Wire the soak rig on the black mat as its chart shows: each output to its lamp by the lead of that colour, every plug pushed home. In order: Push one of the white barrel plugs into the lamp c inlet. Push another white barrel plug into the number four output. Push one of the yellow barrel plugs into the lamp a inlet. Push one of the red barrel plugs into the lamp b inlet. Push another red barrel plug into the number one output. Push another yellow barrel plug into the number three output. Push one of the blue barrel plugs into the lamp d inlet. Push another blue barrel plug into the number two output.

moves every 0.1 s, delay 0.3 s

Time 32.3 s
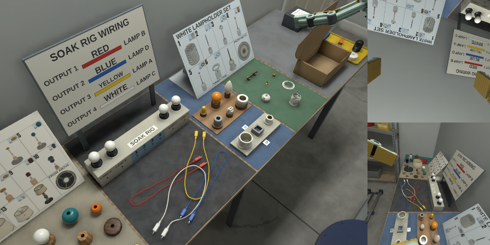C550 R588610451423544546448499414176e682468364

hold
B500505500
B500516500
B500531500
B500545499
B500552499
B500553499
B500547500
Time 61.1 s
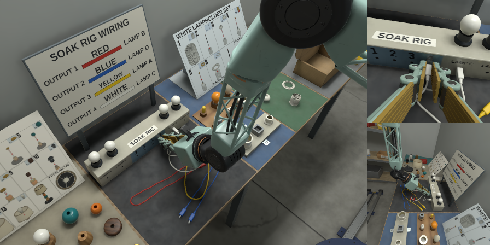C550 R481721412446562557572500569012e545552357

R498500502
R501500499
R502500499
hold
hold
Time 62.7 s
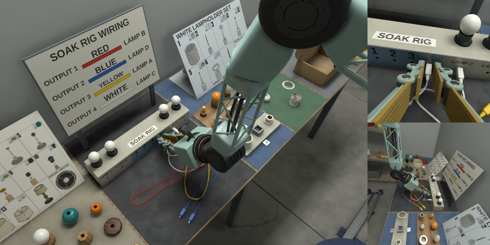C550 R482721411445561557572500569019e545552357

R524480492501514500500
R526488499501521499500
R527496504501525499500
R526498505501527499500
R526500507501528499500
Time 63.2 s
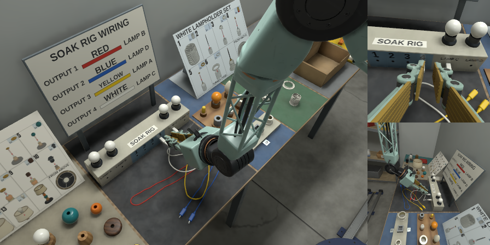C550 R492712408455561565583501556019e546544348

R525502508501528499500
R524504508501527499500
R523507509501527498500
R518512510501523498500
R510516510501517499500
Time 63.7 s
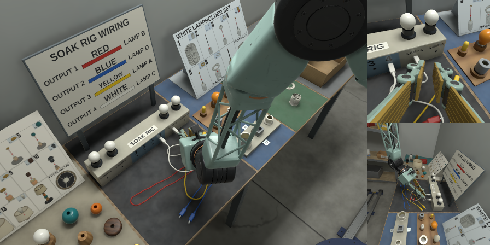C550 R505712412488561578599502514019e543546339

R504515508501510499500
R501511505501505499500
R500505502500502500500
hold
hold
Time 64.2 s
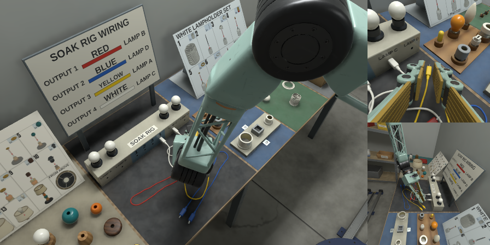C550 R510718416510560579599500488019e538555341

hold
R501501501
R502505507
R503510513
R503513515500501500500
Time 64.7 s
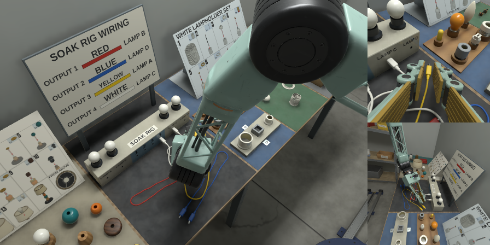C550 R510719417510560579599500488019e538556341

R503513511
R502512506
R501511503
R500508501
R500505500
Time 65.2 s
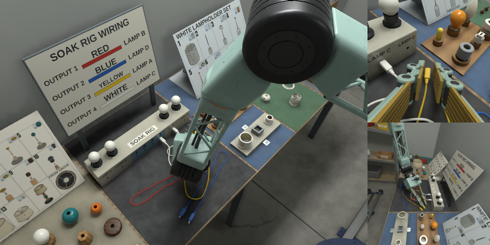C550 R511725422511560579599500487019e537561346

R500503500
hold
hold
hold
R500500500500500500481
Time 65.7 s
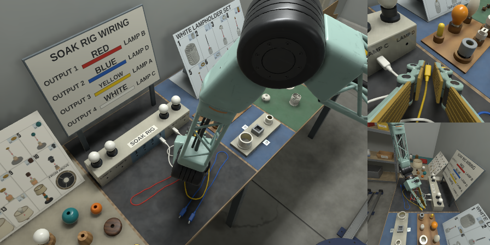C550 R511727423510560579599500487019e536564346

hold
hold
hold
R500498500
R500491498
R499482496
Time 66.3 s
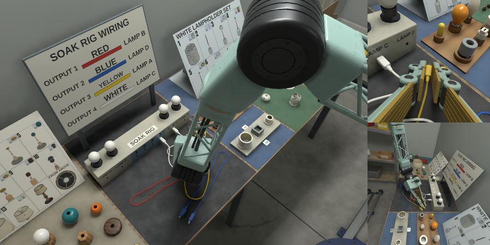C550 R511727423510560579599500487012e536564346

R497470493500499500500
R492463488500498500500
R481469477500494499500
R468482465500489499500
R459494458501486499500
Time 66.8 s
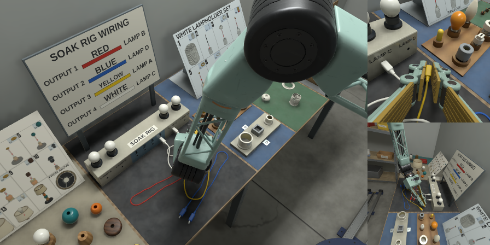C550 R510719420509560579599501489011e540553343

R456499455501484500500
R455502455500482501500
R455503455500482501500
R454503455499482501500
R454502455499482501500
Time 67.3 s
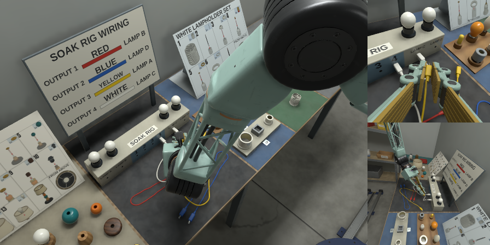C550 R492712401493560580600499510011e538550326

R455502455499481501500
R455502454499481501500
R454503454499481501500
R454503456499481501500
R455507465498481501500
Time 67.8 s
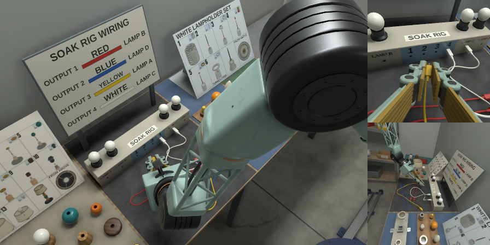C550 R469713378469560574592499539011e536552312

R458513476498482501500
R469516492498486501500
R482515504499490502500
R492510508499494502500
R496507507499496501500
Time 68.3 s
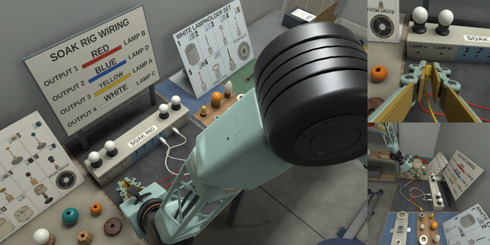C550 R447717360450560562577498563011e533557307

hold
hold
R500500500
hold
R499501501
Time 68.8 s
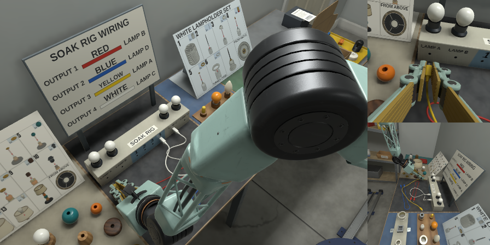C550 R443721362445560558572500569011e532559312

R496500504
R492500509
R490500511
R490501511
R492501509
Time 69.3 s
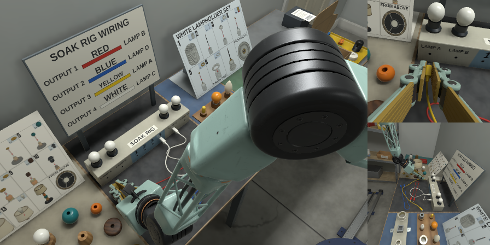C550 R442721363445560558572499569011e532560313

R493501507
R494500506
R494499506
R492500508
R492500509
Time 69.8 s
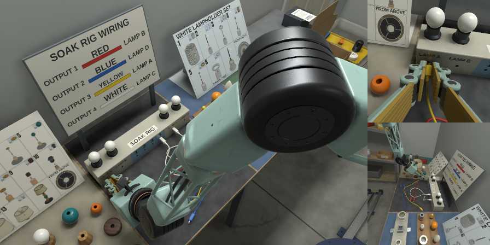C550 R438721368445560558572500569011e531562316

R492500508500500501500
hold
hold
R498500502
R501500499
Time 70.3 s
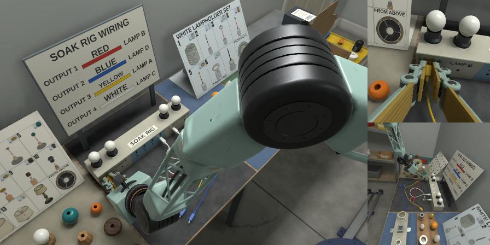C550 R436721369446562557572500569011e531562318

hold
hold
hold
R501499500500500500514
R501500500500499501507
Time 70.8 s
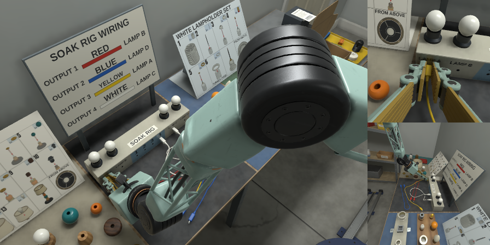C550 R436721369444560557572500569011e531562317

hold
hold
hold
hold
R502496498
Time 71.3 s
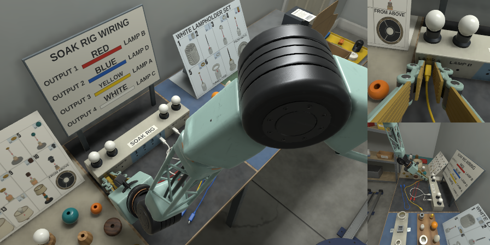C550 R436721369445561557572500569021e531562317

R505490494
R512483491500503500500
R522477491500507500500
R531478497500514500500
R537484506500521499500
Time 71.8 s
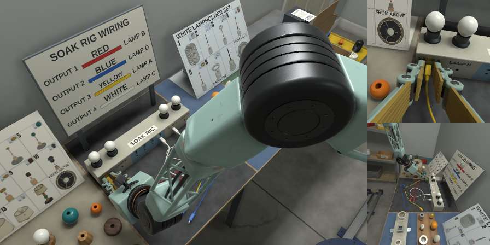C550 R438718368445560557572500569019e533558315

R540494514501526498500
R541497517501529498500
R541497517501530499500
R540498517501530499500
R540498518501529498500
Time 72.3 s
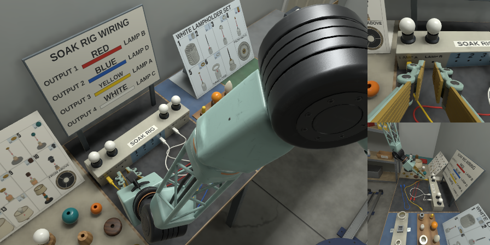C550 R455710370464561571589501545019e536552309

R540498518500529498500
R541498519500529498500
R541498518500529499500
R540499518500529499500
R540498519500529498500
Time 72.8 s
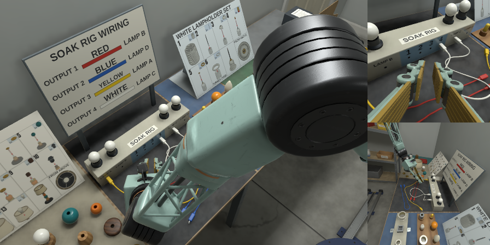C550 R475709379501562579600501498019e534555312

R540499519500529498500
R541499520500529498500
R540501519500529499500
R536505518500528499500
R529510515500525499500
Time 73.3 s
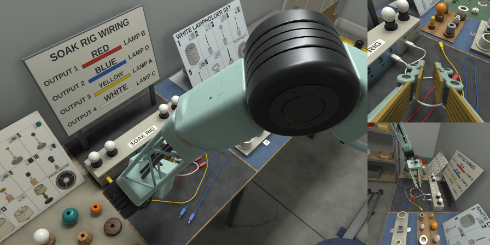C550 R496707389538562569587501451019e533560325

R519515512500520498500
R511515507500515498500
R505511504500509499500
R503506502500504500500
hold
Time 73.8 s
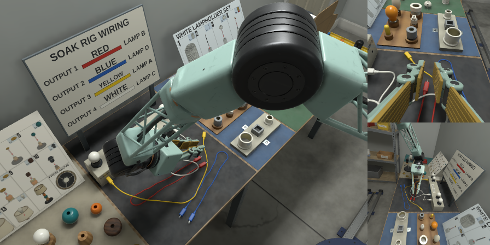C550 R510711396563562547560500420019e532570341

hold
hold
R501506500
R502512500
R502520500
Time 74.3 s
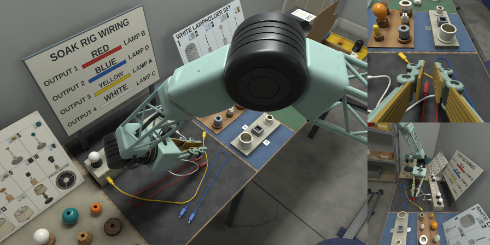C550 R511714397566562543555500417019e531572342

R502524501
R501524501500499500500
R498520499
R493513495
R490507493
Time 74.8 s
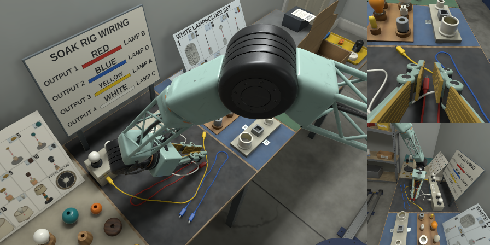C550 R512724397566561544555500417019e529580343

R491503494
R493502496
R497501498
hold
hold
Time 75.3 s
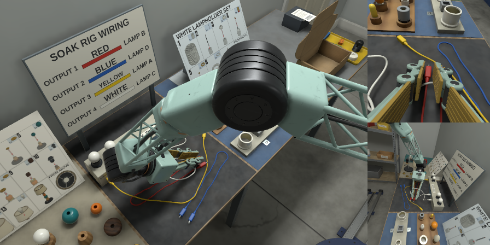C550 R508727395566561544556500417019e527585341

hold
hold
R500500500500500500481
hold
hold
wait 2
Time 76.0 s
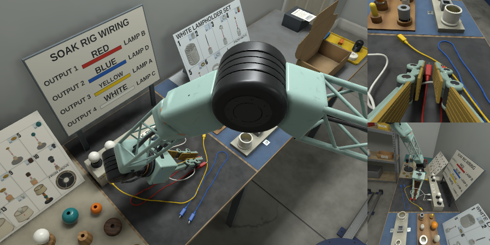C550 R508727395565562544556500417015e527585341

hold
R500495498500498500500
R501487496500495500500
R500475490500489500500
R499466485500483500500
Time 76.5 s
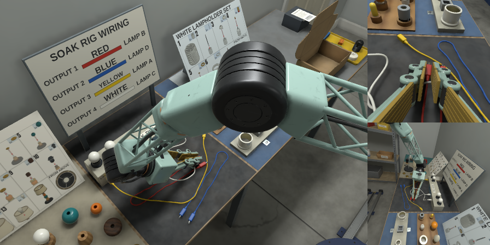C550 R508726394565562545557500418011e527584341

R495466480500478500500
R489475477500474500500
R484486476501473500500
R481492475501472500500
R479496475500472500500
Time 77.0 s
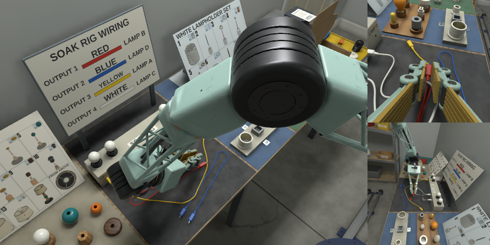C550 R506713387547562563580500440011e532563325

R478498476500472500500
R476499478499472500500
R473500480499471500500
R467500483499472500500
R459502488499471501500
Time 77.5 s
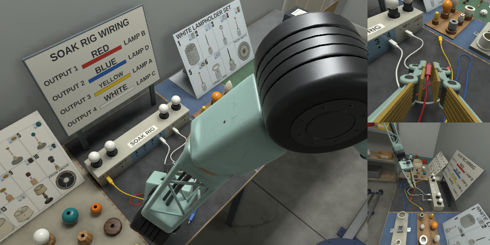C550 R494711373507561579600500491011e535552308

R452504493499471501500
R448505496498471501500
R447507499498471501500
R450511504498471502500
R459515509498474502500
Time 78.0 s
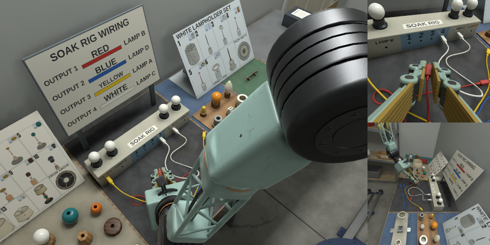C550 R474712368473561575594498535011e537550306

R473516512499480502500
R485513512499487502500
R493508510499492502500
R497505507
hold
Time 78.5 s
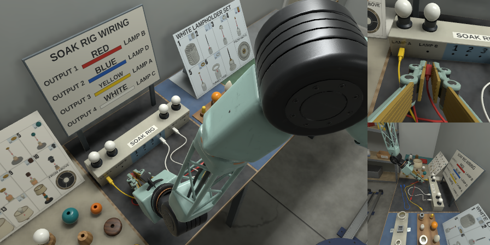C550 R456719371448562560575499566011e535554318

hold
R500500501500500500500
hold
hold
R496500505
R492500509
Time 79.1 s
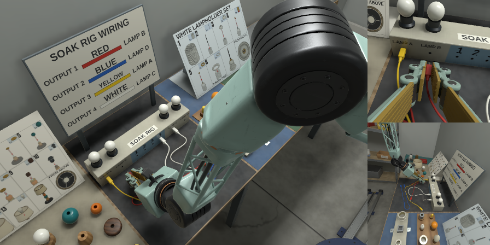C550 R455720373446562557573500569011e535555321

R490501512
R490500511
R492501509
R493501506
R493500506
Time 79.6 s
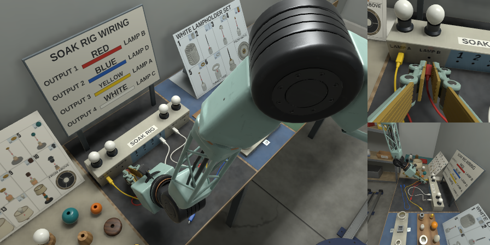C550 R451721377446562557573500569011e534557324

R493500507
R493500508
R492500509
R493500508
hold
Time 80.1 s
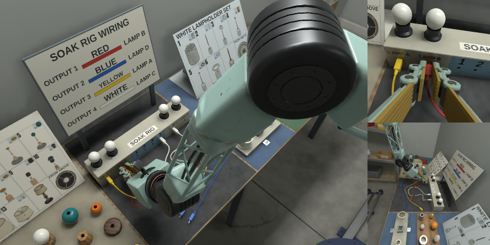C550 R449721380446562557573500569011e534557326

hold
R498500502
R501500499
hold
hold
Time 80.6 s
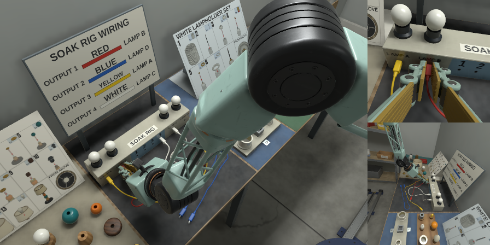C550 R448721380446563556572500569011e534557327

R501499500
hold
hold
R501499500500500500515
R501499500500501499507
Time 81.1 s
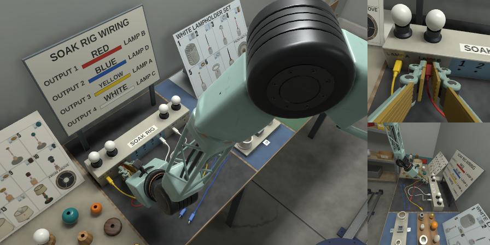C550 R448721380446562557573500569011e534558326

R501499500500501499500
hold
hold
hold
R501499499
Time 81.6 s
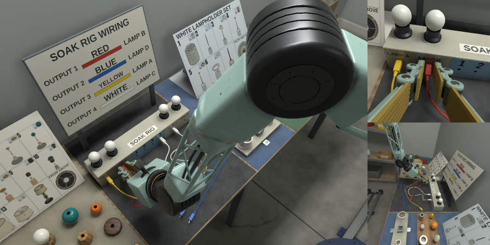C550 R449721380446561557572500569019e534558327

R503494496
R508488493500501500500
R516481490500505500500
R524478489500511500500
R528482492500518499500
R530490498500524499500
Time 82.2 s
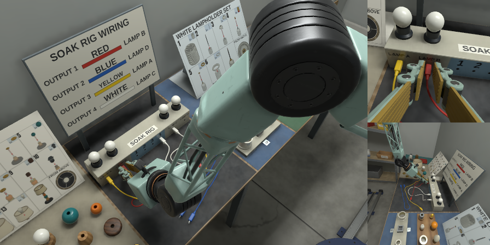C550 R451717378446561558573500568019e536553324

R530498502501527499500
R531500504501528499500
R531501504501528498500
R531501504501529498500
R530501504501529498500
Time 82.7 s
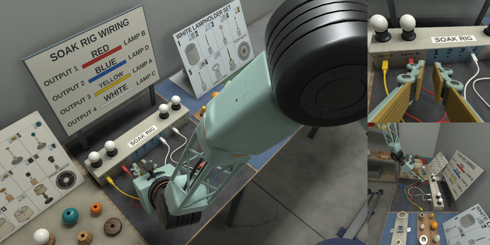C550 R467711377471562573593502535019e537550313

R530501504501529499500
R530501505500529499500
R531501505500529499500
R531502505500528498500
R531501505500528498500
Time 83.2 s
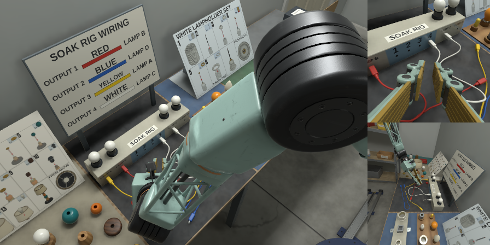C550 R481711379505562578600502493019e534556312

R530502506500528499500
R530503506500528499500
R529506507500528499500
R527509507500528498500
R520513508500523498500
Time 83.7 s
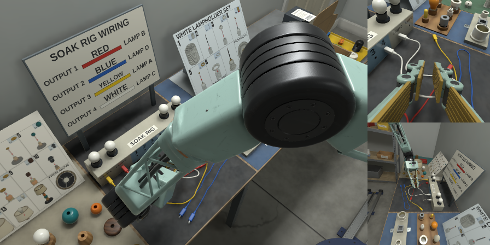C550 R498712382544563565582501443019e531563321

R513516507500518499500
R508513504500512499500
R504509503500507500500
R502504501500503500500
hold
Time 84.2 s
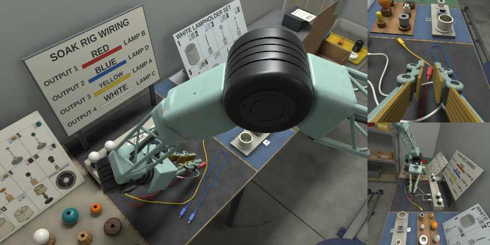C550 R507717385564562546558501419019e528575334

hold
R500500500
R501501500
R505505503500499500500
R510510506500497500500
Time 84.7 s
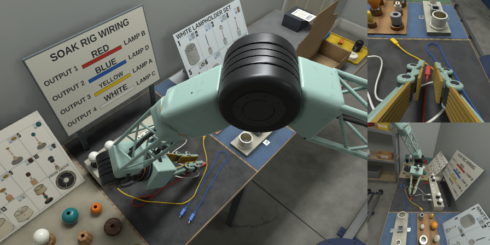C550 R508718386566562543555500416019e528577335

R512514507500497500500
R510513505500498500500
R505512503
R502511501499499500500
R500509500
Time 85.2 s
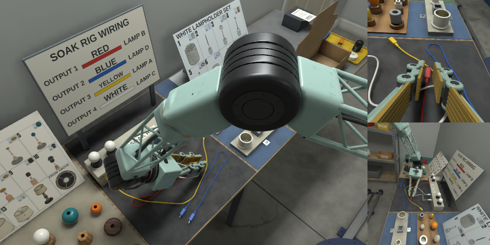C550 R512723388564562545557500418019e528578336

R500506500
hold
hold
hold
R500500500500500501481
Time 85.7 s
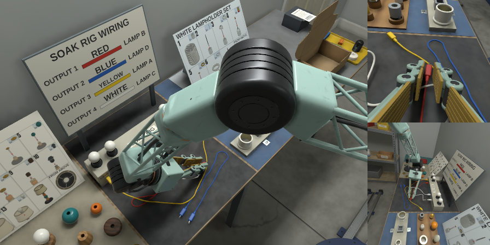C550 R512727388564562545558500419019e527580337

hold
hold
hold
hold
hold
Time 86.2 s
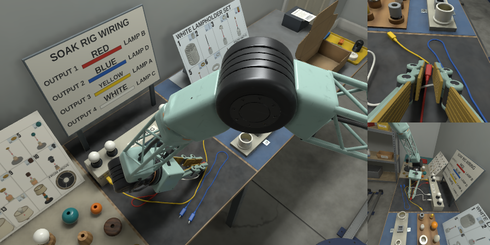C550 R512727388563563545558500419012e528579337

R501496498500498500500
R501488496500495500500
R501477491500490500500
R499467486500484500500
R496466481501479500500
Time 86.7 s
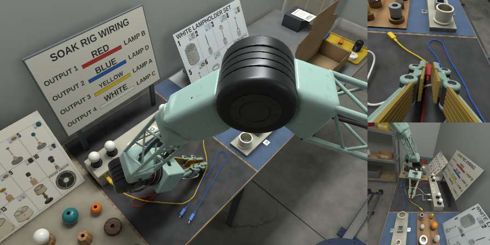C550 R513724387561562548562500421012e528577335

R489473480501475500500
R484484480501473499500
R480491481500473499500
R478496481500473500500
R477498482500472500500
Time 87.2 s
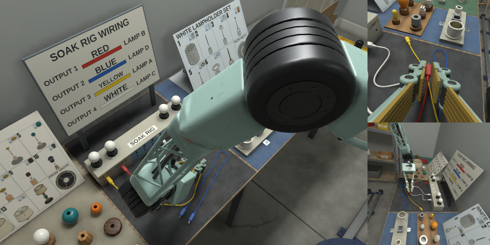C550 R509712379540562568586500449012e534557318

R476498484500471500500
R475498488499472501500
R472500495499472501500
R469502502499472501500
R466504510499472500500
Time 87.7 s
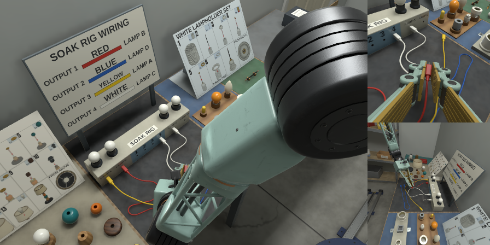C550 R496710370499562579600500501012e537549305

R464505516499472501500
R463507520499473501500
R465510522499474502500
R466513523499475502500
R475515520498479502500
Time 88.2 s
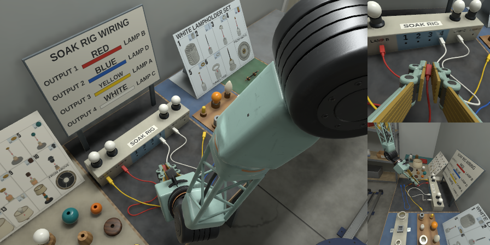C550 R480713375468562572591498542012e539547313

R484515516498485501500
R491511512499491502500
R494507509499495501500
R498503505
R500500502500499500500
